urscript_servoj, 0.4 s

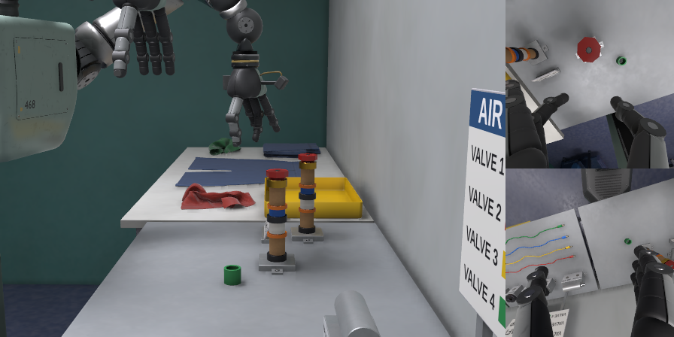R joints -21 147 52 110 -82 53 61, 433 -219 438, 0 0 -100, 0 100 0, 126, tips 0 -75 145, 23 74 147, 0 74 147, -23 74 147. L joints 132 27 -122 105 -70 32 -125, 520 155 283, 1 0 -100, -30 -96 -1, 64, tips 0 42 145, 23 -100 132, 0 -40 147, -23 -96 135. Torso joints 705. Base. Camera 800 -1115 445, -20 96 -18, 98 21 0
servoj([-0.3601, 2.5580, 0.9130, 1.9189, -1.4264, 0.9271, 1.0628]) # right
rq_move(0) # right
set_thumb([0.000, -0.075, 0.145]) # right
set_index([0.023, 0.074, 0.147]) # right
set_middle([0.000, 0.074, 0.147]) # right
set_ring([-0.023, 0.074, 0.147]) # right
servoj([2.3114, 0.4715, -2.1336, 1.8248, -1.2252, 0.5627, -2.1739]) # left
rq_move(126) # left
set_thumb([0.000, 0.042, 0.145]) # left
set_index([0.023, -0.100, 0.132]) # left
set_middle([0.000, -0.040, 0.147]) # left
set_ring([-0.023, -0.096, 0.135]) # left
set_torso([0.705])
set_base([0.000, 0.000, 0.0000])

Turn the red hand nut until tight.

servoj([-0.3611, 2.5592, 0.9124, 1.9175, -1.4261, 0.9264, 1.0623]) # right
servoj([2.3406, 0.5296, -2.0911, 1.9257, -1.2569, 0.5635, -2.0221]) # left
rq_move(123) # left
set_index([0.023, -0.102, 0.130]) # left
set_middle([0.000, -0.041, 0.147]) # left
set_ring([-0.023, -0.102, 0.130]) # left
set_base([0.000, 0.000, 0.0002])
